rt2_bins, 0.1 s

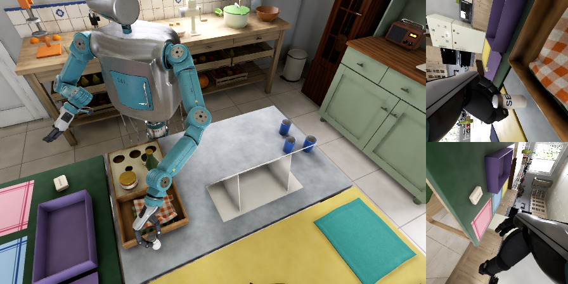R 419 -280 171, 35 -76 -55, 91 42 0, 78, tips 15 0 125, 22 93 126, 4 94 126. L 691 373 93, 34 46 -82, -81 59 0, 21, tips 15 -26 124, 21 -66 125, 4 -58 125. Base. Camera 920 658 928, -66 -20 -73, -30 95 2

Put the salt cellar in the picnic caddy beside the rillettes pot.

0 128 128 128 128 128 128 48 128 128 128 128 128 128 128 128 128 126 125 145 128 128 128 238 128 127 127 128 128 128 128 128 128 128 128 128
